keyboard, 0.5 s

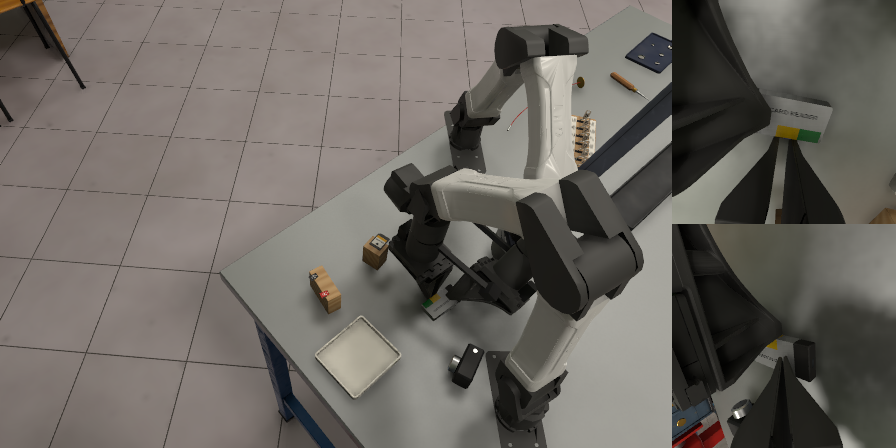R 208 811 445, -56 77 -32, 55 63 56, 2. L 171 822 451, -3 100 1, -79 -2 -61, 10. Camera 834, 0 81 59, 100 0 0

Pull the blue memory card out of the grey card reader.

L> a13 r2 w20 i3 j2 x3
